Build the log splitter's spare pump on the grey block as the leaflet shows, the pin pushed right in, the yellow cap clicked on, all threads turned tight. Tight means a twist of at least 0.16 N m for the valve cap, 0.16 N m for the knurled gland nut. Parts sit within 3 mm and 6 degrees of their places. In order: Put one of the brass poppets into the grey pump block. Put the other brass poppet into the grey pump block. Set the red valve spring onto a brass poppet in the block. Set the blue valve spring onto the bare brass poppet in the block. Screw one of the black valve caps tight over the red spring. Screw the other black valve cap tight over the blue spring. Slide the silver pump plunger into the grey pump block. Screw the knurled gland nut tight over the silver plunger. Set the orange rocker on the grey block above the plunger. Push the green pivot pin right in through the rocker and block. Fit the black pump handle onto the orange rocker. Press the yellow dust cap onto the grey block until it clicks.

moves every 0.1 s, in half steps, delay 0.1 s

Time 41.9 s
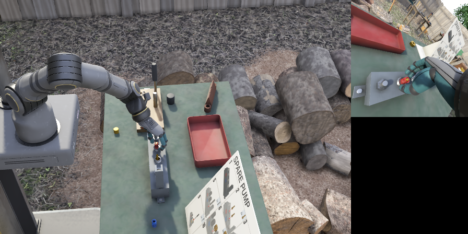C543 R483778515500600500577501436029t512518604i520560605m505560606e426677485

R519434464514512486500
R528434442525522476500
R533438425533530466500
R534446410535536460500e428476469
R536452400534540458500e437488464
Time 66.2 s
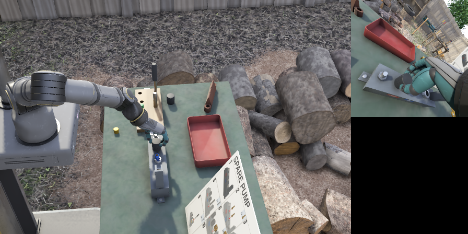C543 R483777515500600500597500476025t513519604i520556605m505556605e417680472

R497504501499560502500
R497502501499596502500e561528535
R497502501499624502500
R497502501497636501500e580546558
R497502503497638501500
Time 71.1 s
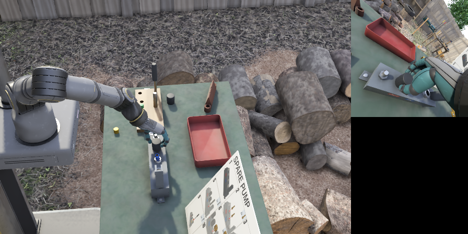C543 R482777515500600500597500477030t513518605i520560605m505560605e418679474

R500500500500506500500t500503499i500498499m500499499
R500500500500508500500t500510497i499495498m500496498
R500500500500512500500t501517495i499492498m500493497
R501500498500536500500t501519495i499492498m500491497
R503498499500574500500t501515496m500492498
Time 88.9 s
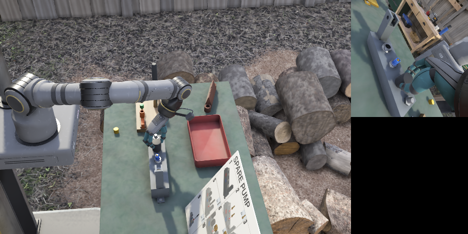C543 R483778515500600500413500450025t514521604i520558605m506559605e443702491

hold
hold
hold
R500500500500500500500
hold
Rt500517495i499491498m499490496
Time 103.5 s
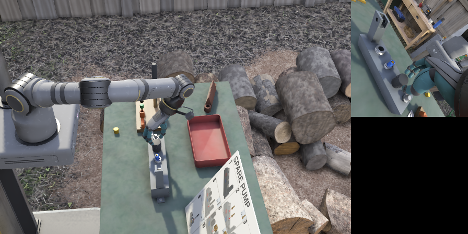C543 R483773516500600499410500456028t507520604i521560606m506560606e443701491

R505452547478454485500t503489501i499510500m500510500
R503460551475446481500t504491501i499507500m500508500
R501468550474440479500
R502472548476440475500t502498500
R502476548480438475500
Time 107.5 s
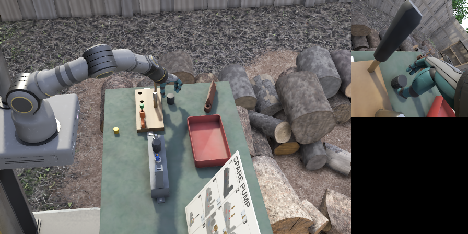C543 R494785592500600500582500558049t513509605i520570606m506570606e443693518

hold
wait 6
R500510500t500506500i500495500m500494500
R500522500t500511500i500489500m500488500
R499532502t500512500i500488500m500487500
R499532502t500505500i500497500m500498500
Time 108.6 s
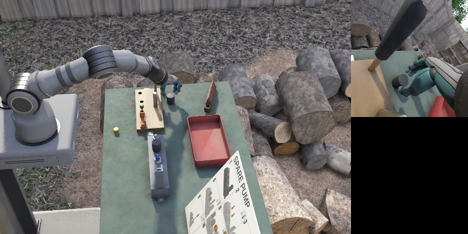C543 R494787592500600500582500558034t513516605i520562606m506562606e444694518

R499522502t500505499i499497499m500497499
Rt501508498i499496499m499496498
Rt501509498i499494499m499494498
Rt501509498
Rt501510498i500494499m500495499
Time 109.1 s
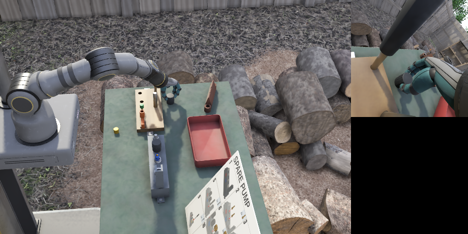C543 R494790592500600500582500558026t513520604i520559605m505558605e445696519

Rt501512498i500493499m500494499
Rt501513497
Rt501514496i499492498m500493498
Rt501516496i498491498
hold
Rt501518495m500492497
Ri499490497m500491497
R500492494
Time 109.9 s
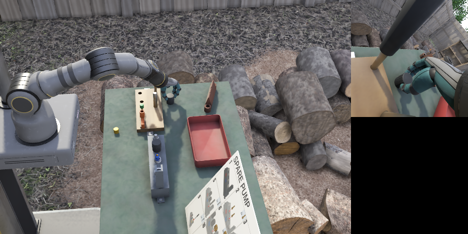C543 R494790592500600500582500558025t512520604i520558605m505557605e445696519

R501476487500502500500
R501458470500506500500
R500446446500514500500
R499442422500520500500
R495442405500524500500e467436442
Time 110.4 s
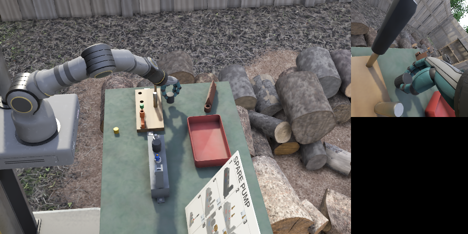C543 R494784587501600500584500554025t512520604i520558605m505557605e443691516

R489446399499526502500
R485448399499526502500
R478454411499524502500
R475462429500520500500
R476472452500514500500
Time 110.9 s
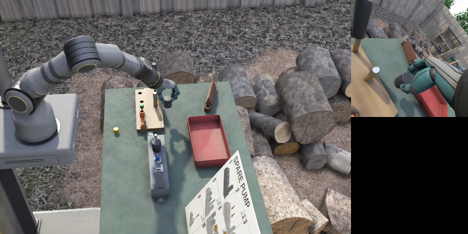C543 R491773567500600500592500538025t512520604i520558605m505557605e434678505

R487484473
hold
hold
hold
B500499500
B501493500
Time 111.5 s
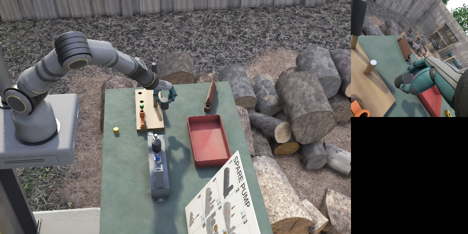C543 R489771563500600500594500534025t512520604i520558605m505557605e429673503

B504482501
B507469502
B509457502
B510447502
B511440502
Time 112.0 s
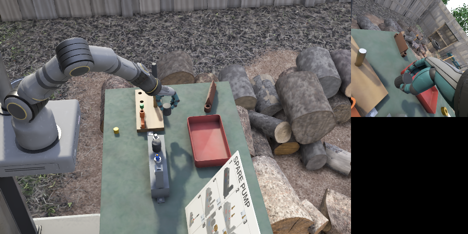C543 R492771552500600500594500534025t512520604i520558605m505557605e433673492

Rt502519494m500492497 B513437503
B513437503
B512439502
B511444502
B510453502
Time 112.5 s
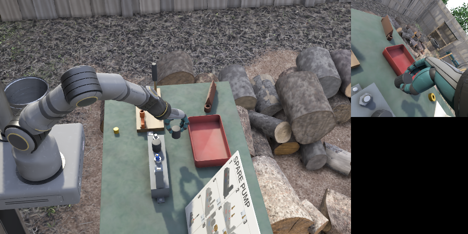C543 R500771521500600500594500535025t512521604i520558605m506557605e442673461

B507464502
Rt502513497i499493498m499494498 B504476501
B502489500
hold
Rm500494498
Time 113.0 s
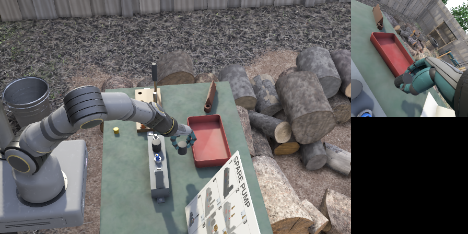C543 R505770505500600500593500536025t513520604i520558605m505558605e446673445

hold
hold
R488490486500504500500
R473480478500510500500
R446470473500516500500t501515496i498492498
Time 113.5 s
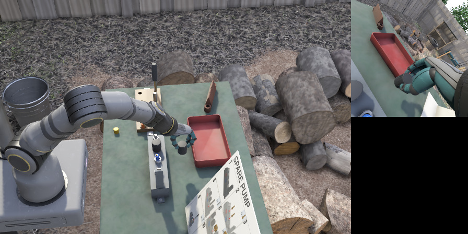C543 R505771505500600500594500535025t513520604i520558605m505557605e446672445

R424466474500522500500
R407476483500522500500m500493498
R405488494499522502500t502517496i499491498e442460519
R426508499499516502500t502518495i499490498m500492497e475484513
R454522502499510502500t502519495
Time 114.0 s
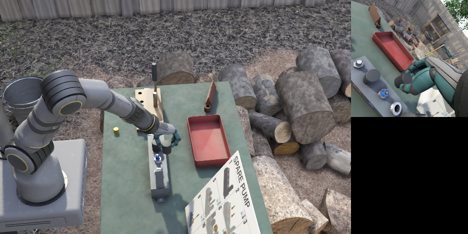C543 R490765501501600500598499522025t513520604i519558605m505557605e434662447

R478524500t501513497i499492498m500494498
hold
hold
R500500500
hold
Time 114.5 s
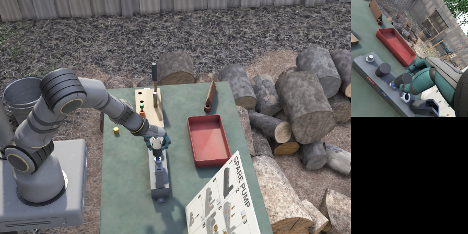C543 R483768501500600500598500518025t513520604i520558605m505557605e435663447

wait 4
R501502498
R501506498
R501512498
R501514498
R503514499
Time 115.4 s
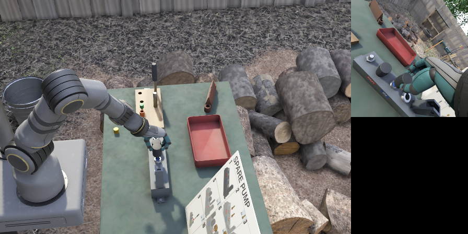C543 R483769501500600500598500518025t513520604i520558605m505557605e436663447

R501514498
R501514498
R501514498
R501514498
R501514498
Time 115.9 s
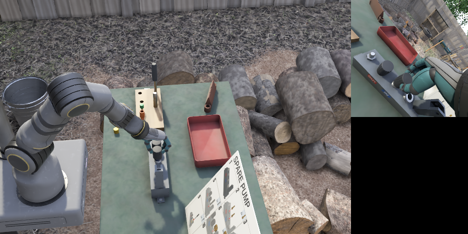C543 R484772501500600500598500518025t513520604i520558605m505557605e439666447

R501514498
R501514498
R501512498
R500510500
R500508500
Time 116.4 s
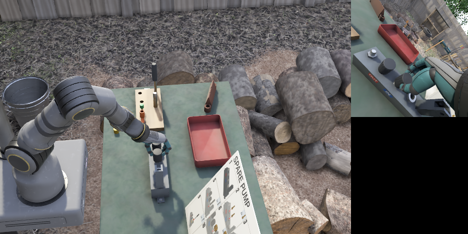C543 R484775501500600500598500518025t513520604i520558605m505557605e442668447

R500506500
R501504498t500513497
hold
hold
Ri499493499
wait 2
R500502500500508500500
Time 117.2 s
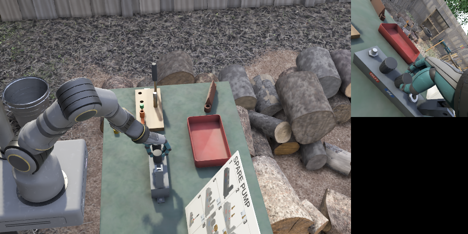C543 R484777501500600500598500518025t512520604i520558606m505557605e443669447

R500502500500524500500
R500504500500560500500t500515496i499492498e525520528
R500504500500596500500t501517495i499491497m500493497
R500502500499622502500t502519494i499490497m500492497
R498502499497632501500i499491498
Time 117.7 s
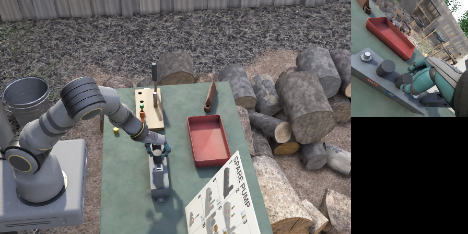C543 R484777502500600501600500491025t510520604i520557605m506557605e446671450

R498502499497636501500t504520495i499492498e546560561
R498502499497636501500t505519495
R497502501499636502500
R497502501499636502500
R497502501499638502500
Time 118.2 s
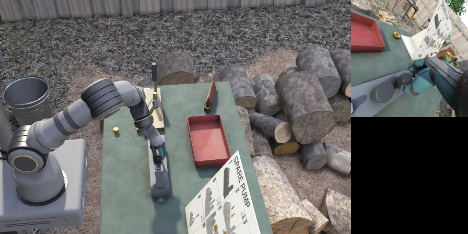C543 R484777501501600501550500413025t510520604i520557605m506557605e454682462

R497502501499638502500
R499502502499638502500
R499502502499636502500
R499500502499636502500
R499500502499630502500
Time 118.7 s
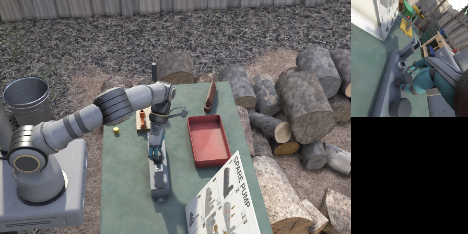C543 R484777501500600500456500410025t511521604i520558605m506558605e459693466

R499500502499594502500t504519495
R499500502499552502500
R499500502500520500500
R500500500
hold
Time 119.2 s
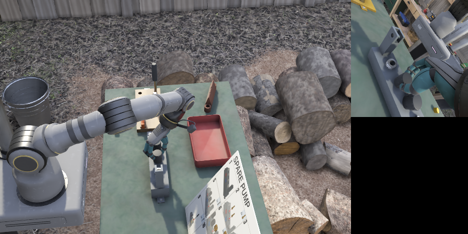C543 R483777502500600500413500451025t513521604i520558605m506557605e461696462

hold
R500502500500496500500t501510498i499495499m499496499
R500502500500486500500t500499500i500499500m500499500
R500502500500450500500i500501500m500501500
R500502500502410501500t500499500i500502500m500502500
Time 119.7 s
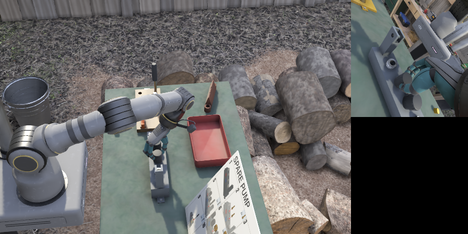C543 R483777501500600500415500448027t514519604i520559606m506558605e461696462

R501502498500378500500t500498500i500502500m500503500
R501500498500366500500t500497500i500502500m500503500
R499498497501362498500
R501498498501362498500e478452491
R499498497500362500500t499500500
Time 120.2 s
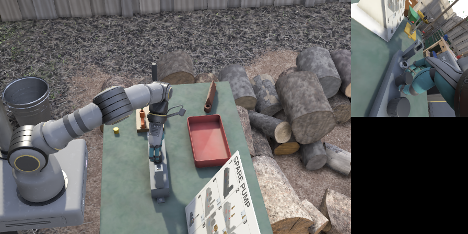C543 R484778502500600500484500401033t514516604i521562606m506562605e458691467

R501498498500362500500
R501498498500362500500
R501498498500362500500
R499498497500362500500e463442443
R499498497500362500500
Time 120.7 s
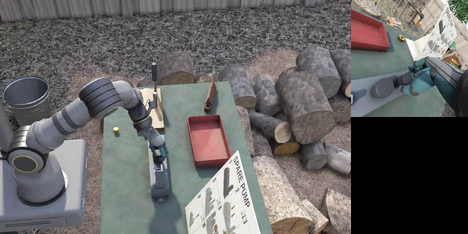C543 R484777502500600500574500433033t513516604i521562606m506562605e453680461

R499500497502364501500
R498500499502370501500
R496500498502406501500
hold
hold
